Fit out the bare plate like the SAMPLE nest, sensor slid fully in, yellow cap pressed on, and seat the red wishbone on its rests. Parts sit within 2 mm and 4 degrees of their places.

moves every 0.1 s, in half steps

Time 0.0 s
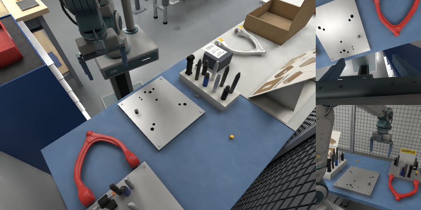C555 R448605360500600500412500453110e430526444

R500500500500500500496
R514496502
R538490506500498500492
R568498510500496500500
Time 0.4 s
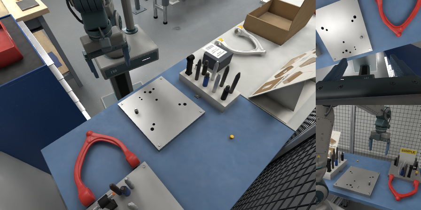C555 R454604361500600500412500452099e430526444

R590518514500494500492
R602532515500494500500
R606534514500494500493
R606534516500494500500
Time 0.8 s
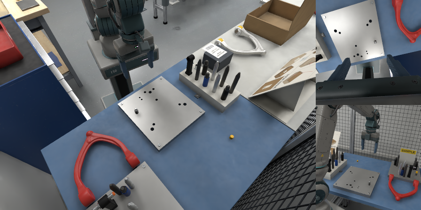C555 R476610364499600500414499448084e435528439

R604534515501494498492
R604534515501494498500
R604534513500496500493
R606534514500496500500
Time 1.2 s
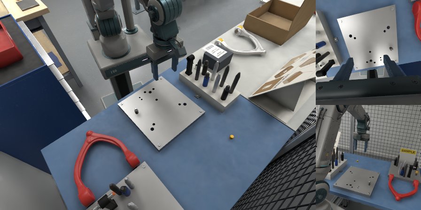C555 R496617367499600500416500446069e442531431

R606534516499494498493
R604534515499494498500
R604534515500494500492
R606534516500494500500
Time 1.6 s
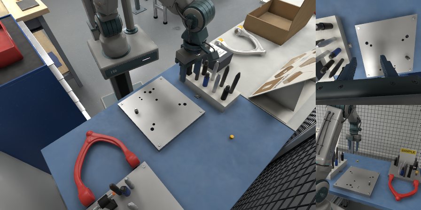C555 R521625370499600500419499441054e454538422

R604534515501494498493
R604534515501494498500
R604534513501494498493
R604534513499494498500
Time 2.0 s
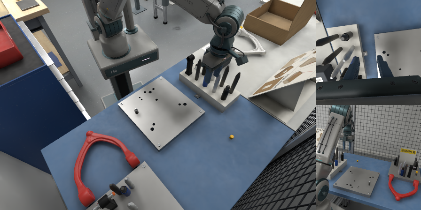C555 R544633374500600501422500438040e469548416

R602534515498494499497
R586538512
R560544508500498500500e545550485
R532534504501498498500
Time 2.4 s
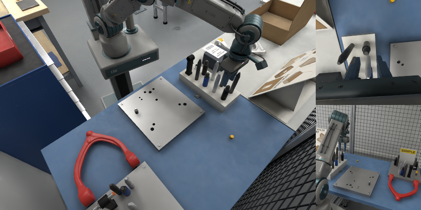C555 R561641376499600500423499436037e483560413

hold
hold
hold
R501500498
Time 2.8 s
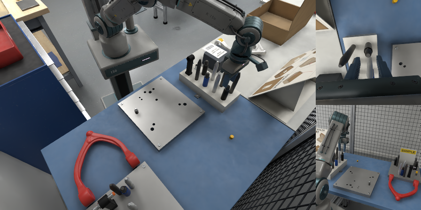C555 R561642376500600500424500435037e484562412

hold
R500506500
R501528496
R502550494
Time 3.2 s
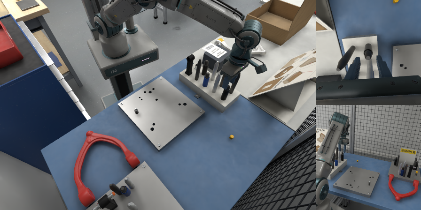C555 R561646376500600500424500435037e485563412

R501558496
R501550498
R500530500
hold
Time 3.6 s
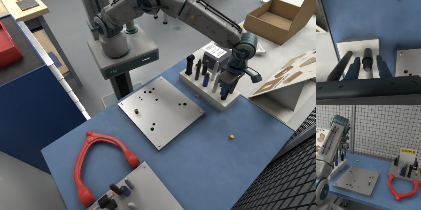C555 R562655375500600500424500435037e486566410

hold
R500498500500500500463
hold
hold
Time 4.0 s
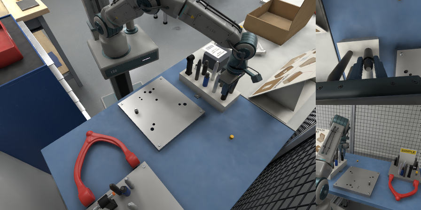C555 R562655375500600500424500435024e487567410

hold
R500492500
R500466500
R498432499
R488406497
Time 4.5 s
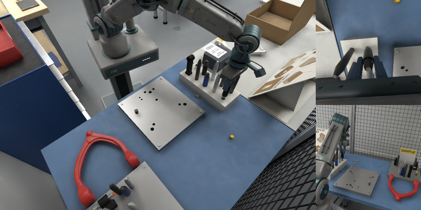C555 R561645375500600500424500435024e485564411

R472404490
R442436476
R414474465
R401502459500500500500
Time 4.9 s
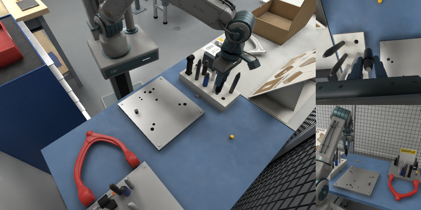C555 R550635371500600500424500435024e476555412

R399514459
R401520459
R401522459
R401520459e443482489
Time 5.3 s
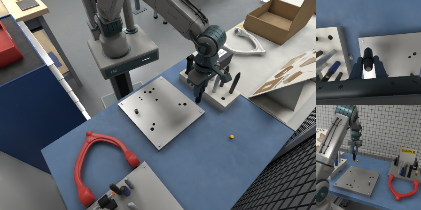C555 R526640360500600500424500435024e463548411

R401520459e443486489
R401520459
R401520459
R401518459
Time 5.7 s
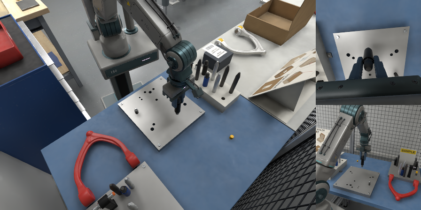C555 R507644353500600500424500435024e451545408

R399520459
R399520459
R406522463
R429530471
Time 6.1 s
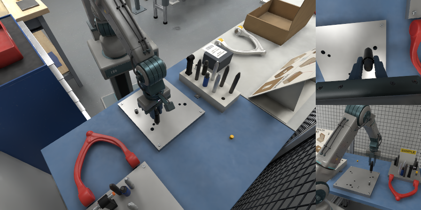C555 R484650343500600500424501435024e442545406

R455534482
R481522493
R494504498
hold
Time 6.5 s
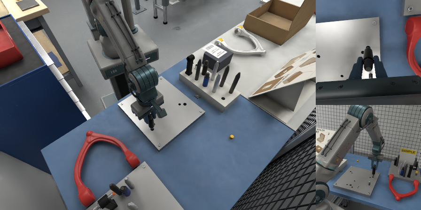C555 R480654342500600500424500435024e440547403

R500496500498500499500
hold
hold
R502500501
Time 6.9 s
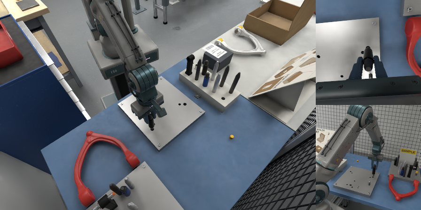C555 R480654342500600500424500435024e440546404

R501502502
R501506502
R499508502
R500508500
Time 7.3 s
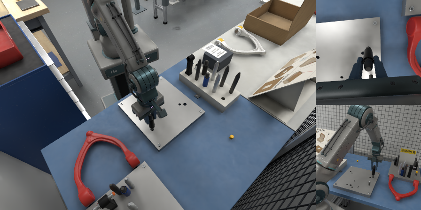C555 R480655342500600500424500435024e440547403

R500508500
R500510500
R499510502
R500510500
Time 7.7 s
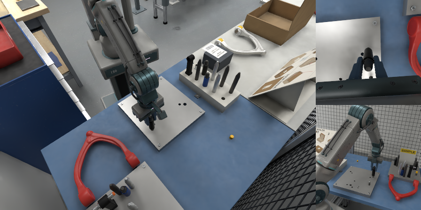C555 R480658342500600499424500435024e441548402

R500510500
R500508500
R499508502
R499508502
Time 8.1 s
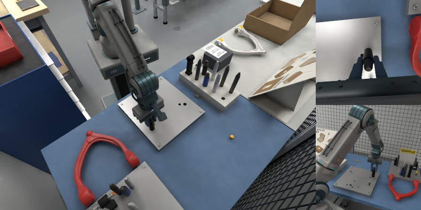C555 R480660342500600499424500435024e441549401

R500510500
R500508500
R500504500
hold
hold
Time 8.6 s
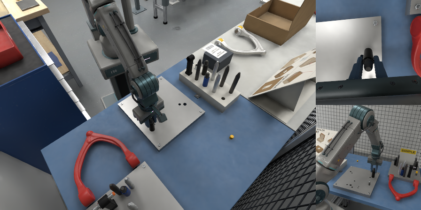C555 R480662342500600500424500435024e442549400

R499502502500500500512
hold
hold
hold
R500494500
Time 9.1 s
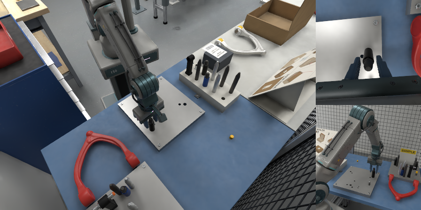C555 R480662342500600500424500435036e442549400

R500468500
R503438503
R511416513
R524414527
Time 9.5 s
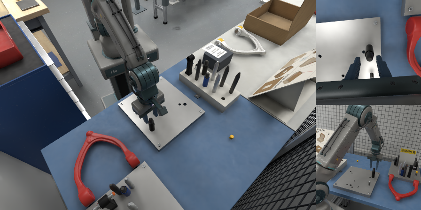C555 R481650343500600499424500436036e440545406

R541430548e501468544
R555452566
R563468575
R568476580502498501497
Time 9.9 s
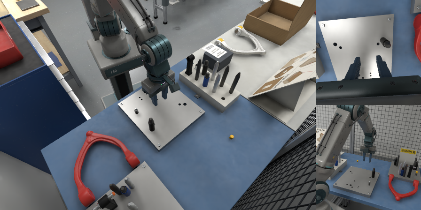C555 R492639356500600499424500435036e442538416

R568478580502498501497
R566478580
R566478578
R566478578
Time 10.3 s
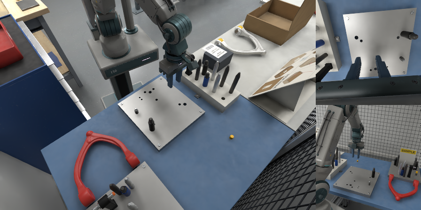C555 R504634371500600500424500435033e447535424

R566480578
R566478580
R566478580
R566480578500500500497
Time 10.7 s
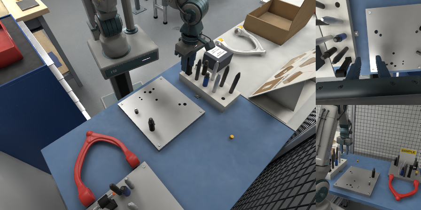C555 R521629390500600500424500435033e452533430

R564488577
R561504574
R547540556
R531572533
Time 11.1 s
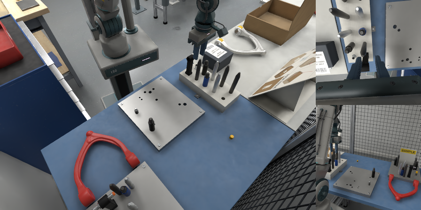C555 R532629404500600499424499435030e458535432

R515578514
R503560505
R498532501
R498510499
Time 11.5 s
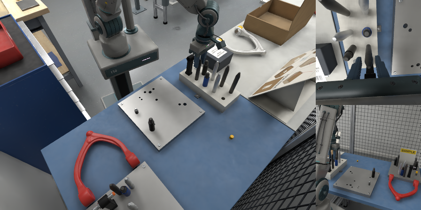C555 R535644407500600500424500435030e464538429

hold
hold
R499498498
R499498496500500500470
hold
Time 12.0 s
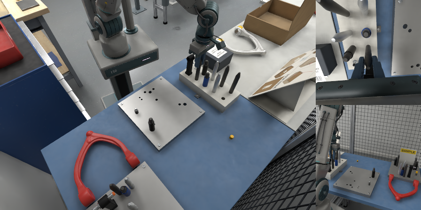C555 R535644407500600500424500435018e464538428

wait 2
R500496500
R500472500
R498442499
R493418496
